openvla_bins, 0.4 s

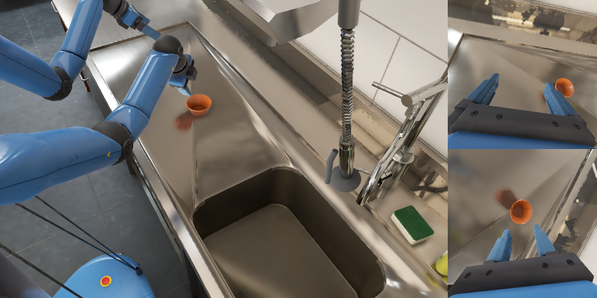R -115 -211 1146, 15 24 96, 28 -94 19, 47. L -262 -431 1256, 59 23 78, 48 67 -56, 94. Camera 1155, 0 -65 -76

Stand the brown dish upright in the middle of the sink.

128 149 153 128 128 128 128 128 149 154 128 128 128 255
